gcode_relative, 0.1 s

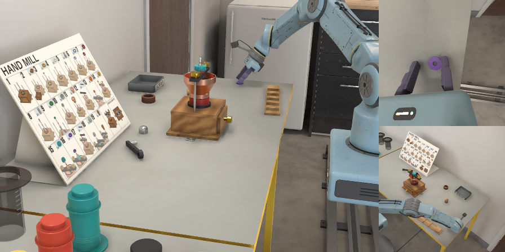R 527 -536 782, 57 15 -81, 26 -96 1, 46. Base. Camera 230 1432 1312, 23 -91 -35, -97 -25 2

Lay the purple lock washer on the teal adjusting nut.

G91 G1 X0.0 Y0.3 Z-1.7 A0.0 B0.0 C0.0 S5.6
